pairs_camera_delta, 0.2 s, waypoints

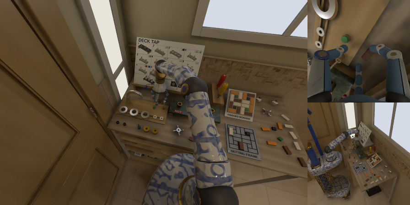R 31 -16 901, -5 77 64, 26 -61 75, 62, tips 0 -39 147, 34 19 147, -34 19 147. Base. Camera 751, 0 -60 -80

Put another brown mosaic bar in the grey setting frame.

position x=+1 y=+2 z=+9 rotation rx=+1.5 ry=+0.9 rz=+1.2 grip=+1 thumb thumb_x=+0 thumb_y=+1 thumb_z=+0 index index_x=+0 index_y=+1 index_z=+0 middle middle_x=+0 middle_y=+1 middle_z=+0 | base forward=+0 left=+0 turn_left=+0.0
